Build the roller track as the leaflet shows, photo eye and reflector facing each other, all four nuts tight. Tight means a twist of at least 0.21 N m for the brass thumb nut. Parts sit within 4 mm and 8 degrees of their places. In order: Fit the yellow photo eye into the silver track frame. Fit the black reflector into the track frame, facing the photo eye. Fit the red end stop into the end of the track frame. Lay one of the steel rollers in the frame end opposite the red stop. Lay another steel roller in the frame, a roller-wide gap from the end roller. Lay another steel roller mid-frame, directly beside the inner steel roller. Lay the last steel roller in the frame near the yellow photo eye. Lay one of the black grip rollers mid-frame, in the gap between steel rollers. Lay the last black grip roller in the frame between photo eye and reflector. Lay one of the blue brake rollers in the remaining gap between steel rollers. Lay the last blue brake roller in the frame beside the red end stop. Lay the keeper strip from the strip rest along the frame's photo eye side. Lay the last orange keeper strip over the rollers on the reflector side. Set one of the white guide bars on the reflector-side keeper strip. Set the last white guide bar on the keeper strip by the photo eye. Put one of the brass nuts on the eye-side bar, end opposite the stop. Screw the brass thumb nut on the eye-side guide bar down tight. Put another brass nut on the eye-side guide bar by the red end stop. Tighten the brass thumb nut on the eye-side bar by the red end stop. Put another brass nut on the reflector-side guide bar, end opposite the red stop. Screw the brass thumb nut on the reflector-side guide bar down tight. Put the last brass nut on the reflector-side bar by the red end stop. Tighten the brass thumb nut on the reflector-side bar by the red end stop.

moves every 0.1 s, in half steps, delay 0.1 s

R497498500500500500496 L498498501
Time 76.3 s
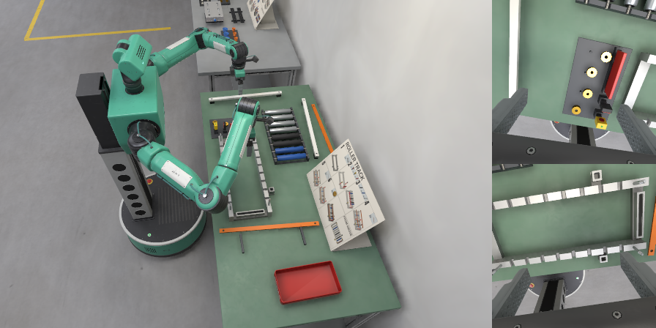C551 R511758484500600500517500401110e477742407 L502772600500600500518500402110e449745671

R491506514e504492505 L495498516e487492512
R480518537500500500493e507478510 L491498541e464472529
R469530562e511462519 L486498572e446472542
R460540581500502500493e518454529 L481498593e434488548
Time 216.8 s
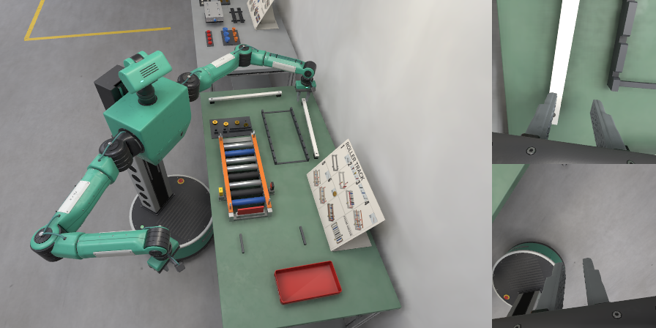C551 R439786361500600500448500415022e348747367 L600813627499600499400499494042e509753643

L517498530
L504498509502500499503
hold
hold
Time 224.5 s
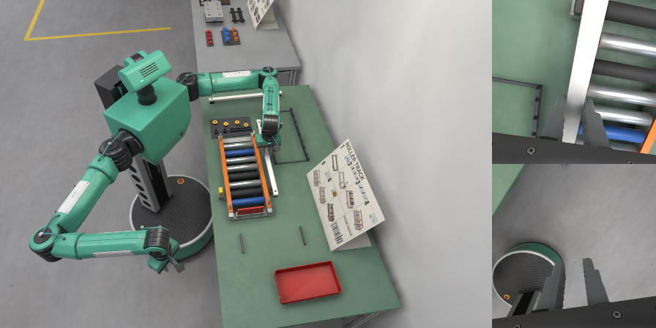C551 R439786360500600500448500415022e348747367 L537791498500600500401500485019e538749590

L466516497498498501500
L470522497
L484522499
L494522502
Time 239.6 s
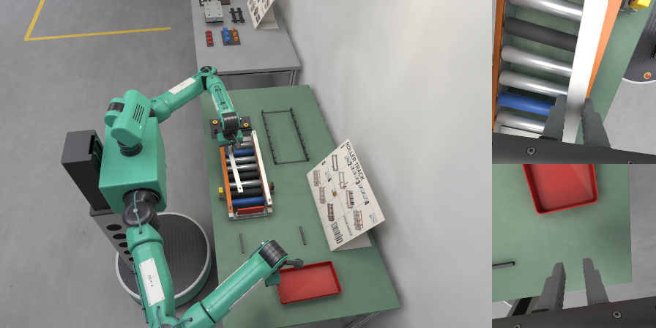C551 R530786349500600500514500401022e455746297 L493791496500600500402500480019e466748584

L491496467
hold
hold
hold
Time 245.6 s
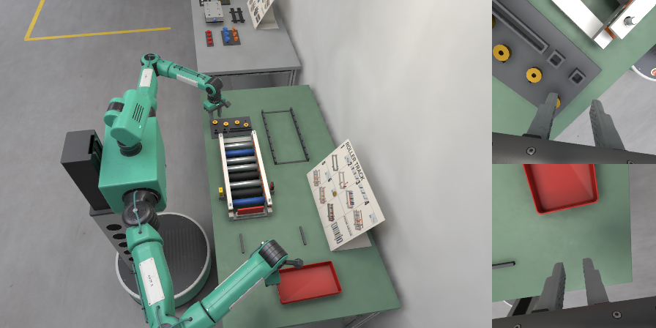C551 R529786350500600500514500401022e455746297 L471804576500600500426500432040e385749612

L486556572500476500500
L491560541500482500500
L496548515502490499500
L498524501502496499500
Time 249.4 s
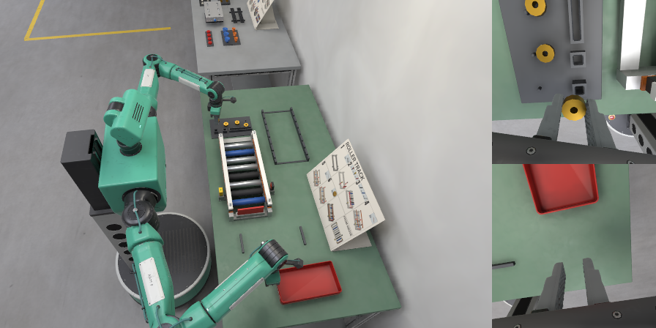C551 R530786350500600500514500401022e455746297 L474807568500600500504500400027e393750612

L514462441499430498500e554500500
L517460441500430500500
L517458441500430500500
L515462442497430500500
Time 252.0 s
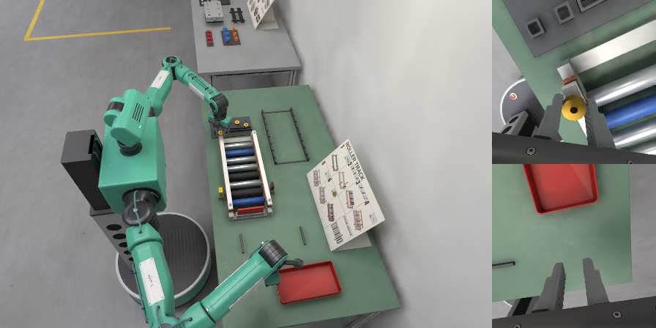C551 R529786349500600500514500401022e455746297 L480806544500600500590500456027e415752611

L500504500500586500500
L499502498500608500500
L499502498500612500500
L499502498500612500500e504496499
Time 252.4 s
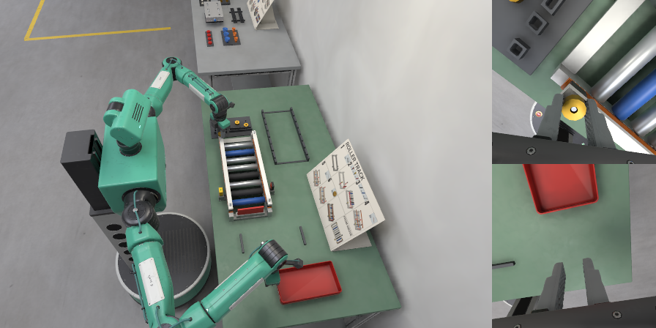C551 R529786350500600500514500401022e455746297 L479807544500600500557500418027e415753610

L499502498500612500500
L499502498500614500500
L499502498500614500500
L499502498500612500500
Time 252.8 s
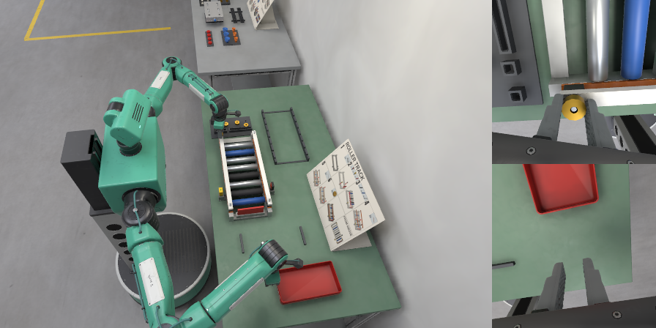C551 R529786350500600500514500401022e455746297 L479807544500600500480500402027e415752611

L499502498500612500500e504494499
L499502498500612500500
L499502498500614500500
L499502498500614500500
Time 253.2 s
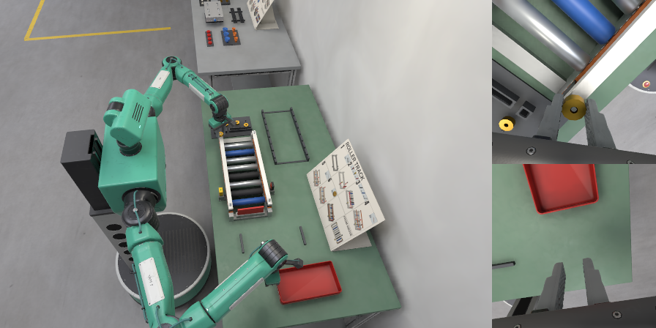C551 R529786350500600500514500401022e455746297 L479807544500600500416500446027e415752611

L499502498500614500500
L499502498500612500500
L499502498500612500500
L499502498500614500500e504496499
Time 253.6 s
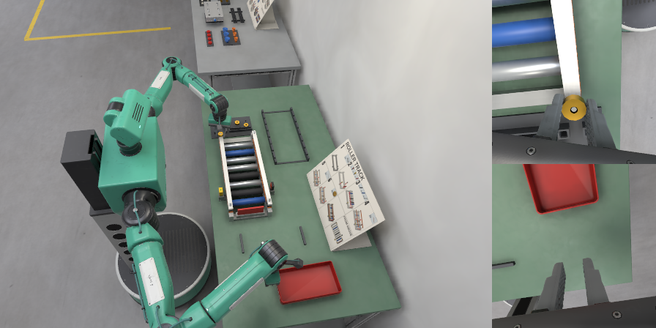C551 R529786350500600500514500401022e455746297 L479807544500600500406500533027e415753610

L499502498500614500500
L499502498500612500500
L499502498500608500500
L499502498500584500500
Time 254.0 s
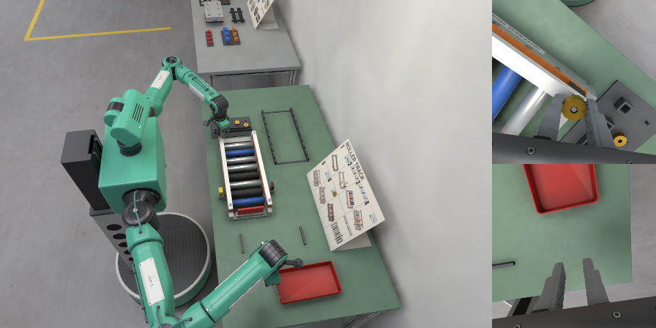C551 R529786350500600500514500401022e455747297 L479807544500600500449500586027e415752611

L499502498500556500500
L499502498500540500500
L499502498500538500500
L499502498500538500500e504494499
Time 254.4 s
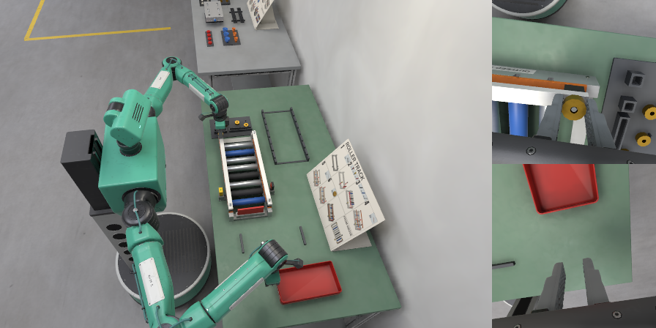C551 R529786350500600500514500401022e455746297 L479807544500600500494500600027e415752611

L499502498500538500500
L499502498500538500500
L499502498500538500500
L499502498500538500500
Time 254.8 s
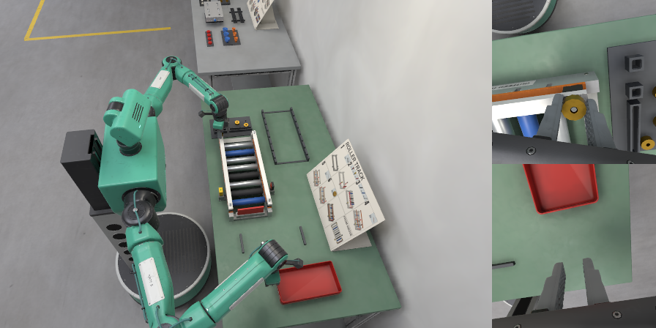C551 R529786350500600500514500401022e455746297 L479807544500600500524500597027e415752611

L499502498500538500500
L499502498500538500500
L499502498500534500500
L499502498500522500500
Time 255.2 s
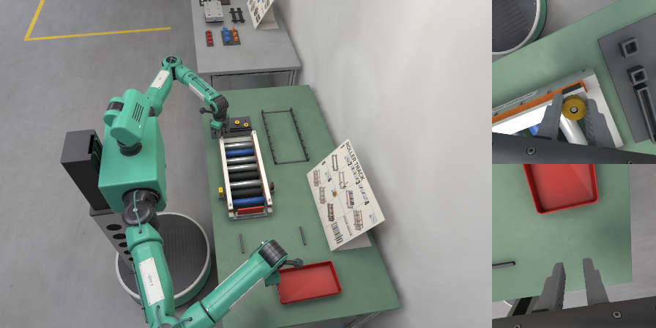C551 R529786350500600500514500401022e455746297 L479807544500600500546500589027e415752611

hold
hold
L497498500
hold
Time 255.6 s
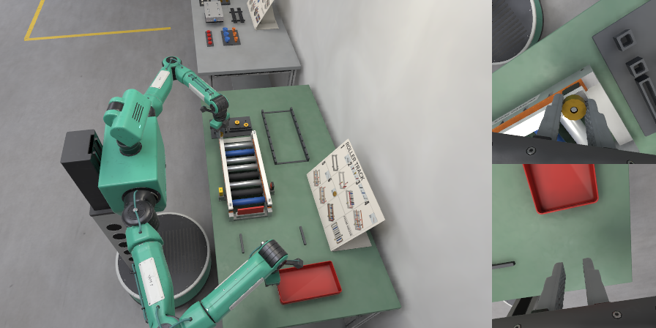C551 R529786350500600500514500401022e455746297 L479807544500600500555500584027e415752611

hold
hold
L497498500500500500515
L497498500500500500509
L500498500500498500500
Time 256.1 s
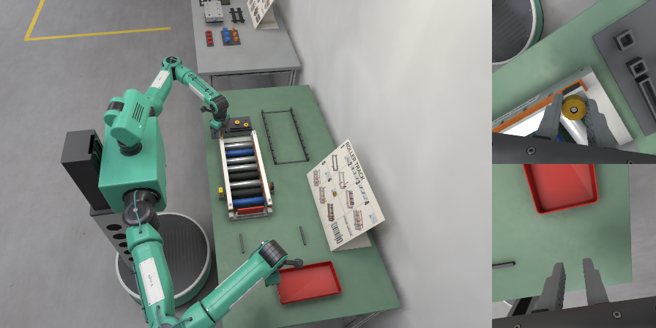C551 R529786350500600500514500401022e455746297 L479807544500600500555500584037e415752611

L500500500500464500500
L500500500500420500500
L497500500500394500500
L497498500500386500500
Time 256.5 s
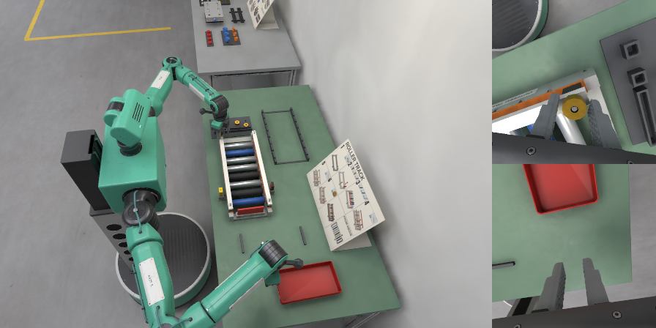C551 R529786349500600500514500401022e455746297 L480807544500600500521500598036e415752610

L498496501502386499500e501496502
L498496501502386499500
L498496501500386500500
L497500500500386500500
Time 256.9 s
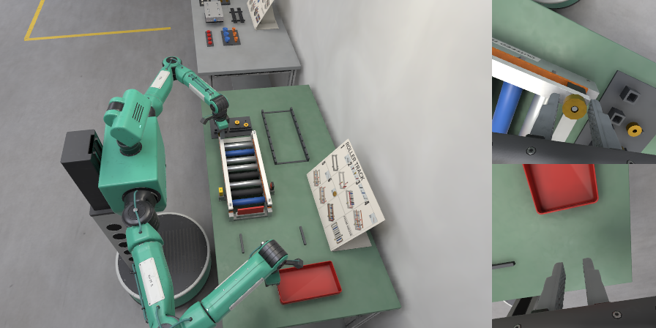C551 R529786349500600500514500401022e455746297 L480807544500600500443500582036e415752610

L498500501500386500500
L497498500500388500500e501496502
L497498500500388500500
L498498501500386500500
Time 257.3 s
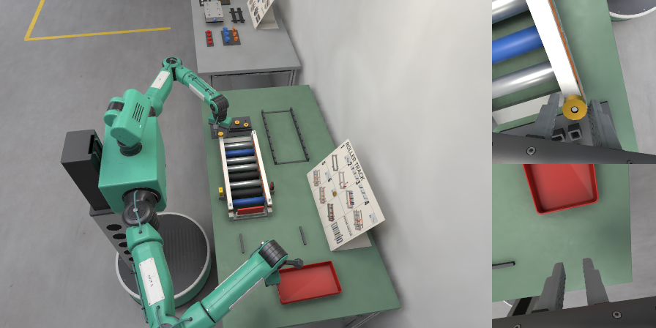C551 R529786350500600500514500401022e455747297 L479807544500600500401500514036e415752611

L498500501500386500500
L498500501500386500500
L497498500500386500500
L497498500500386500500e503494500
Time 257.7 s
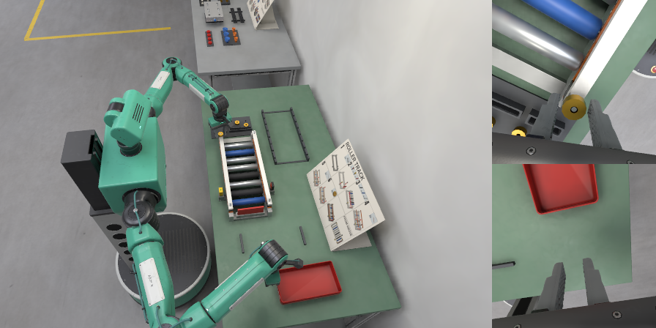C551 R529786350500600500514500401022e455747297 L480807544500600500422500437036e415753610

Re503496500 L497500500500388500500
L498498501500388500500e503502498
L497498500500386500500
L497500500500386500500
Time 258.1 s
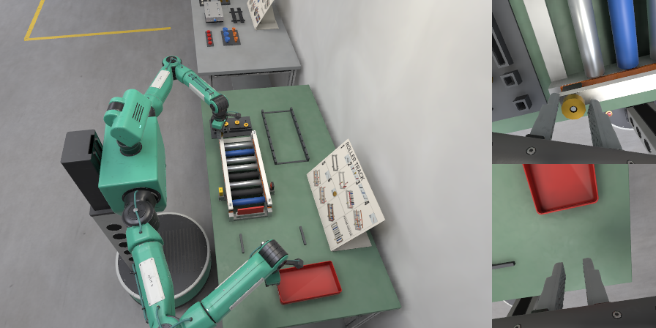C551 R530785349500600500514500401022e455746297 L480807544500600500482500402036e415752610

L498498501499386498500
L498500501499386498500e498494501
Re501496502 L498498501500386500500
L498498501500388500500
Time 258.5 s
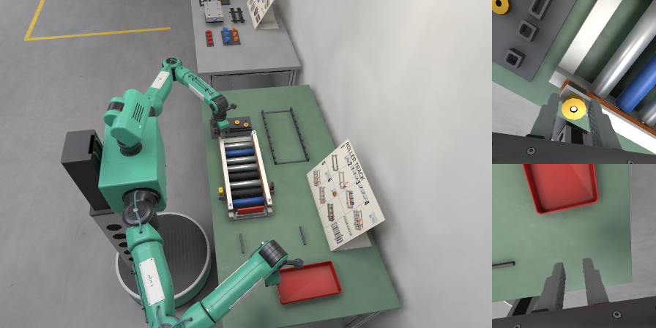C551 R529786350500600500514500401022e455747297 L479807544500600499560499420036e414753611

L499498498500388500500
L497500500500386500500
L497498500500386500500
L498498501500390500500
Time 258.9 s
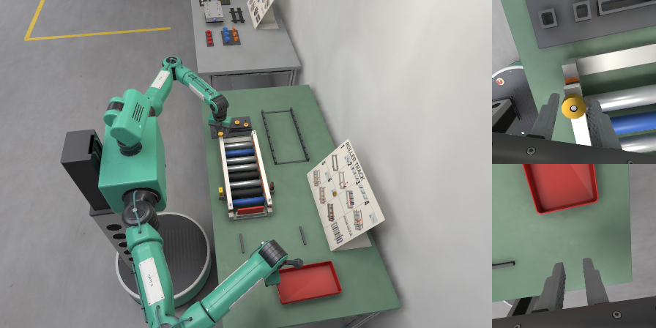C551 R529786349500600500514500401022e455746297 L479807544500600500600500499036e415753610

L498498501500424500500
L498500501500466500500
hold
L497500500500500500464
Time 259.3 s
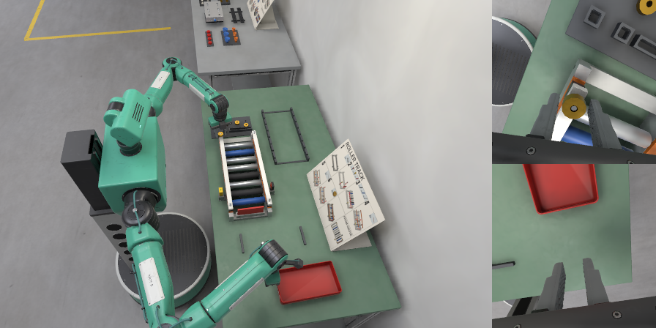C551 R529786349500600500514500401022e455746297 L480807544500600500591500542036e415753610

hold
hold
hold
L497498500499504498500
L497498500499536498500
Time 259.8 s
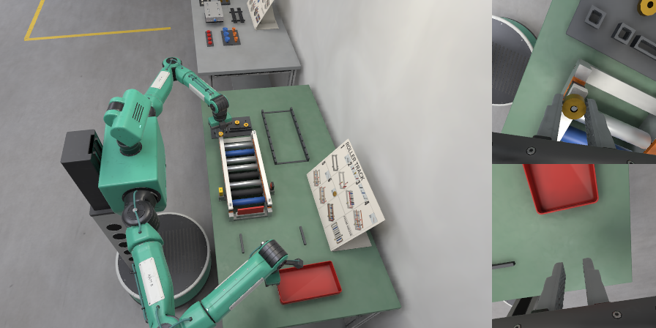C551 R529786350500600500514500401022e455746297 L479807544500600500591500542027e415753610

L497498500500580500500
L497498500502606499500
L497498500500612500500
L498498501500614500500e501494502
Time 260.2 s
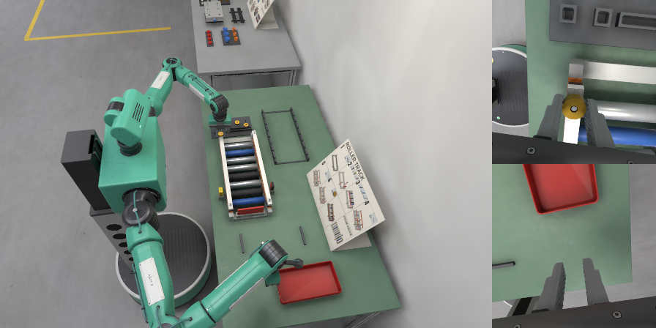C551 R529786350500600500514500401022e455746297 L479807544500600500600500496027e415753610

L498498501500614500500
L498498501500614500500
L500498500500614500500
L500498500500614500500
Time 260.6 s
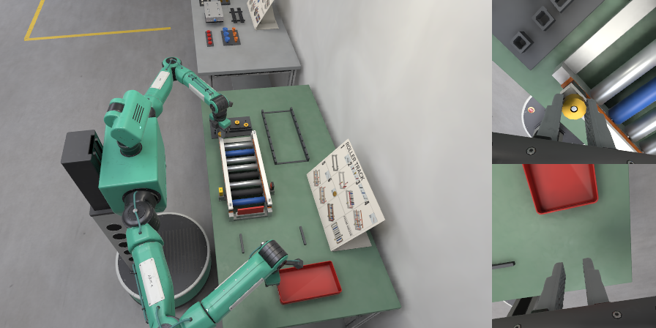C551 R529786349500600500514500401022e455747297 L479807544500600500557500418027e415753611

L499498498500614500500e503498500
L499498498500614500500
L499500498500614500500
L499500498500614500500
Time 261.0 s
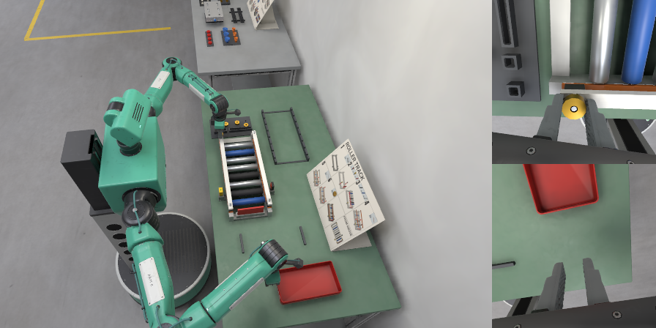C551 R529786350500600500514500401022e455746297 L479807544500600500490500401027e415753610

L499500498500614500500e503496500
L499500498500612500500
L499500498500612500500
L499500498500614500500
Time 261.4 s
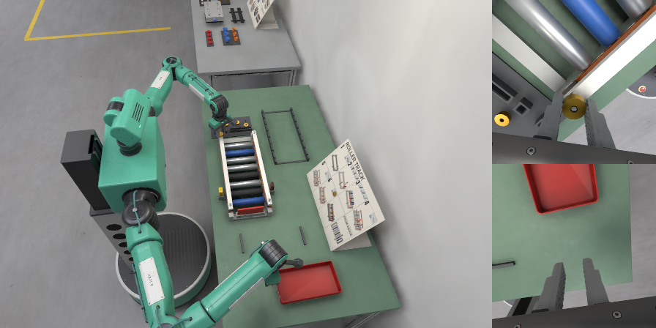C551 R529786350500600500514500401022e455746297 L479807544500600500415500447027e415753610

L499500498500614500500
L499500498500614500500e503494500
L499500498500614500500
L499500498500614500500
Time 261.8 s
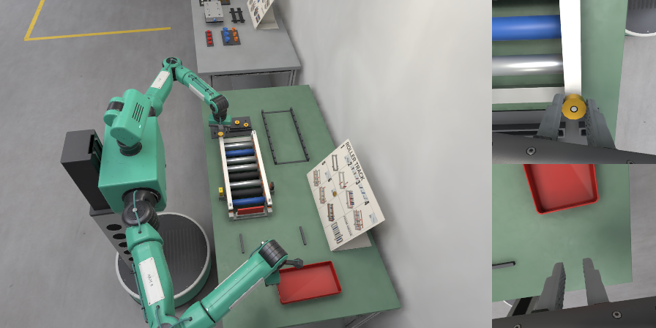C551 R529786350500600500514500401022e455746297 L479807544500600500401500516027e415752610

L499500498500614500500
L497500500500614500500
L497500500500614500500
L497500500500614500500e502498499
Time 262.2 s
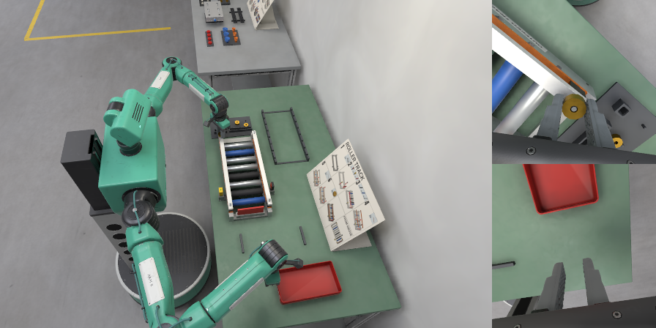C551 R529786350500600500514500401022e455746297 L480807544500600500445500583027e415753610

Re503502500 L497500500500614500500
L497500500500614500500e503492500
L497500500500610500500
L497500500500576500500
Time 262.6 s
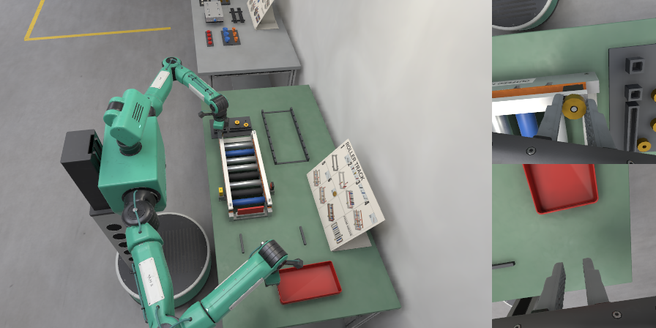C551 R529786349500600500514500401022e455746297 L480807544500600500533500594027e414752611

L497500500500534500500
hold
hold
L497500500500500500515
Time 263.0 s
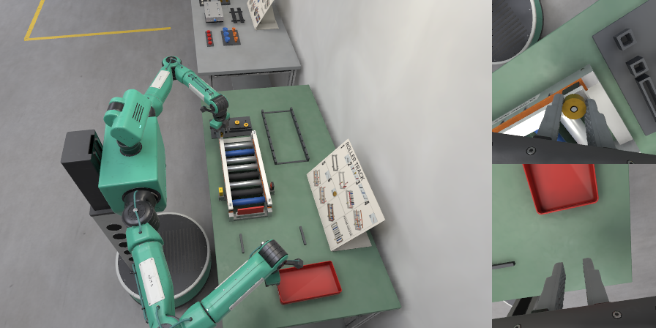C551 R530786350500600500514500401022e455746297 L480807544500600500555500584027e415752611

L497500500500500500509
L498498501500496500500
L498498501500462500500
L498498501500420500500
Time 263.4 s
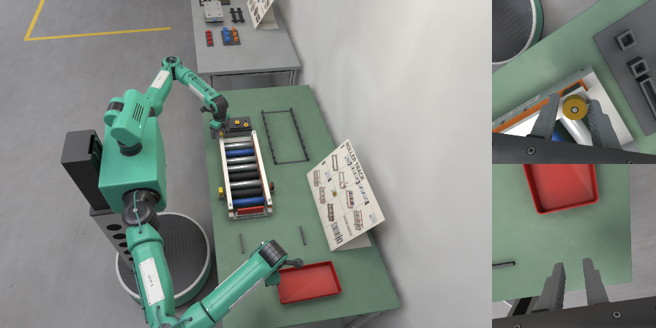C551 R529786349500600500514500401022e455746297 L479807544500600500552500585036e415752611

L498498501500394500500
L498498501500388500500
L497500500500386500500
L499500498500386500500e506498498
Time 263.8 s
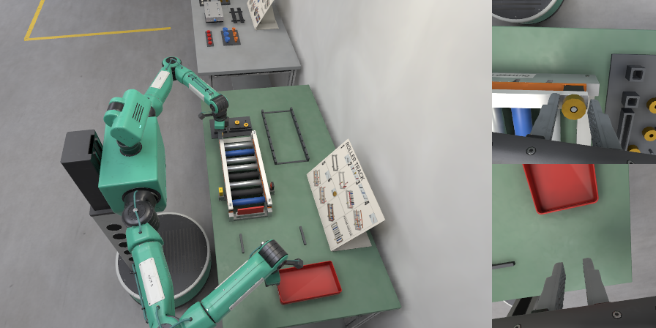C551 R529786349500600500514500401022e455746297 L479807544500600500480500598036e414753611

L499498498500386500500
L498498501500386500500
L498500501500386500500
L498500501500388500500
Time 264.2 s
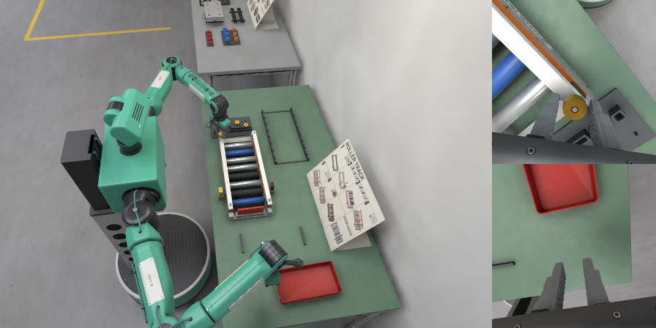C551 R529786349500600500514500401022e455746297 L480807544500600500421500561036e415753611

L497498500500388500500e504496499
L497498500500386500500
L497498500500386500500
L498498501500386500500
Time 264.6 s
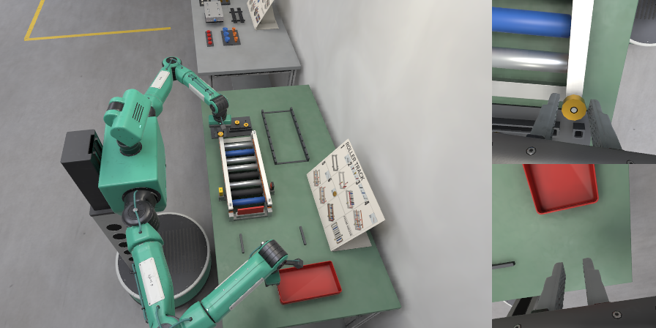C551 R529786349500600500514500401022e455746297 L479807544500600500404500474036e415753611

L498498501500386500500
L498500501500386500500e501496502
L497500500500388500500
L497498500500388500500
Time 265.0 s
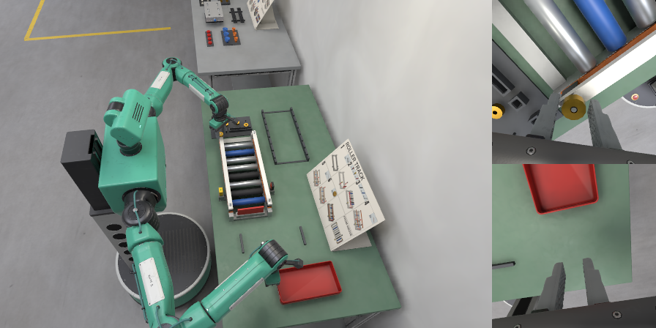C551 R529786350500600500514500401022e455746297 L480807544500600500445500417036e415753610

L497498500500386500500
L498498501500386500500
L498500501499386498500
L498500501499386498500e498494501
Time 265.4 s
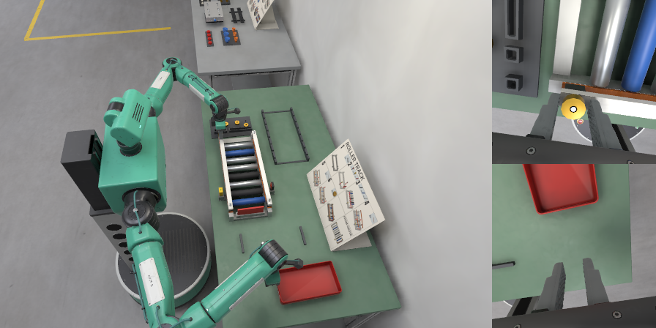C551 R529786349500600500514500401022e455746297 L479807544500600500523500403036e415753610

L497498500500386500500
L497498500500386500500
L499500498500386500500
L498498501499388498500
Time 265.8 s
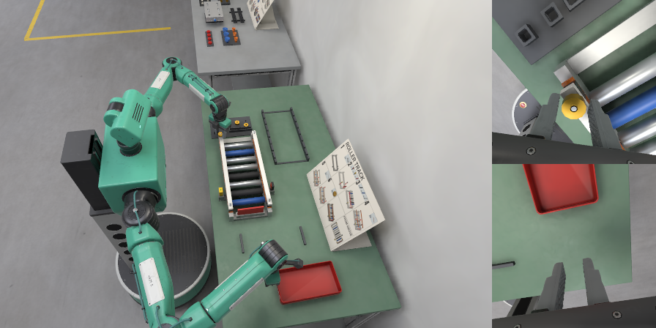C551 R529786349500600500514500401022e455746297 L479807544500600500587500450036e415753610

L498498501499388498500
L498498501500390500500
L497498500500422500500e503494500
L497500500500466500500
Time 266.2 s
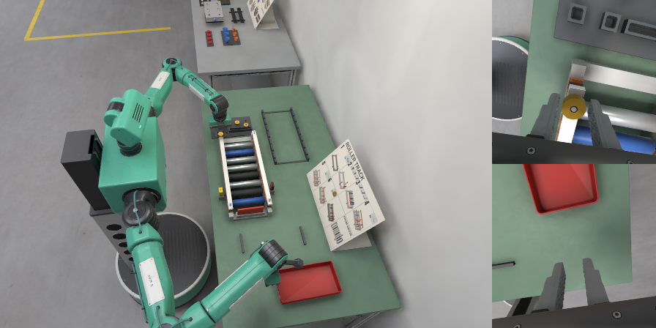C551 R529786350500600500514500401022e455746297 L480807544500600500596500528036e415754610

hold
L498500501500500500464
hold
hold
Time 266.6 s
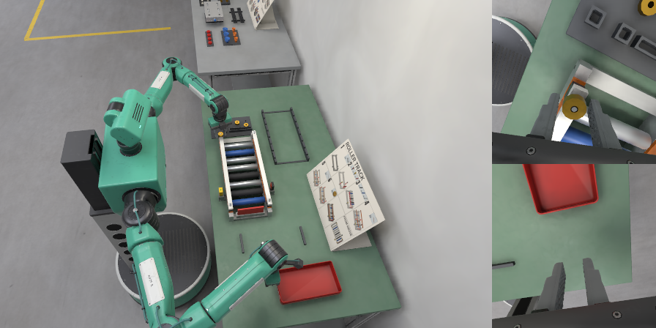C551 R529786349500600500514500401022e455746297 L479807544500600500591500542026e415753610

hold
L497498500500504500500
L497498500500538500500
L497498500500580500500
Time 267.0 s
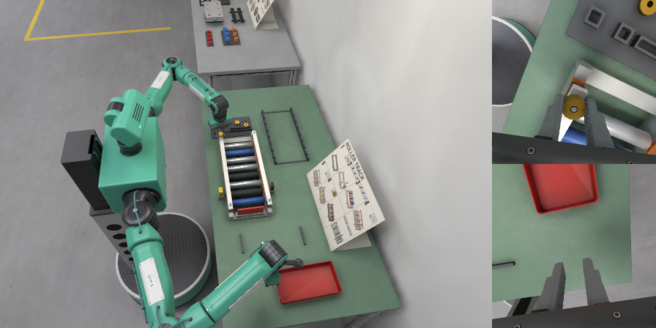C551 R530786350500600500514500401022e455746297 L479807544500600500594500533025e415753610

L497498500500606500500
L497498500500612500500
L497498500500614500500
L498498501500614500500e501494502
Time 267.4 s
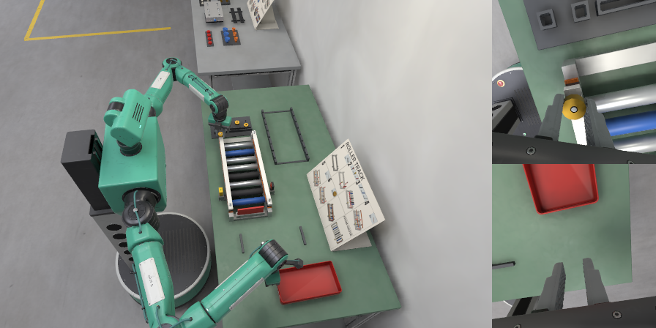C551 R529786350500600500514500401022e455746297 L479807544500600500594500467025e415753610

Re503500500 L498498501500614500500
L500498500500614500500
L500498500500614500500
L499498498500614500500
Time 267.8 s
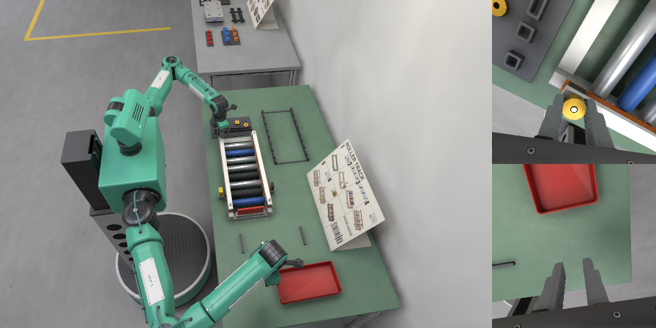C551 R529786349500600500514500401022e455746297 L479807544500600500540500408025e415752611

L499498498500614500500
L499498498500614500500
L499498498500612500500
L499498498500614500500
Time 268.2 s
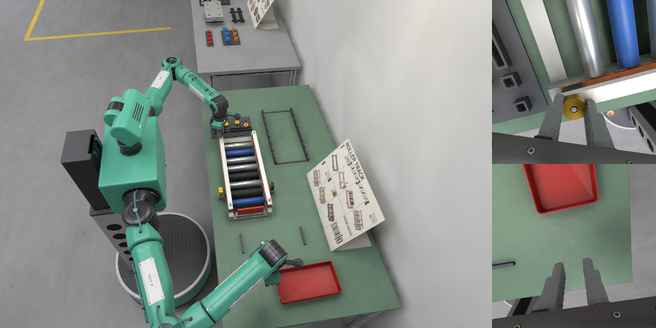C551 R529786350500600500514500401022e455746297 L479807544500600500460500408025e415752611

L499498498500614500500
L499498498500614500500
L499498498500614500500e503498500
L499498498500614500500
